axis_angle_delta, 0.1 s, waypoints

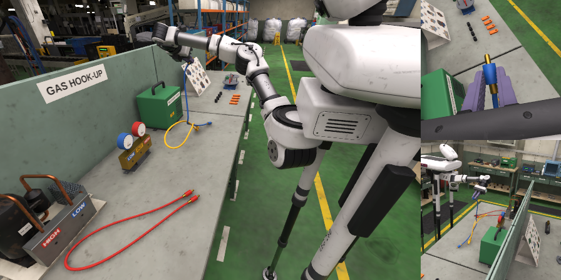R 703 -487 442, -21 -79 -58, -97 25 0, 18. Base. Camera 346 481 637, 21 -81 -55, -97 -25 -2

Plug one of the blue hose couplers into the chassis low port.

position: 1.5 -0.2 2.8; rotation: -0.84 0.15 0.52 3.2; gripper: 0.0
base: 0.1 0.1 0.0
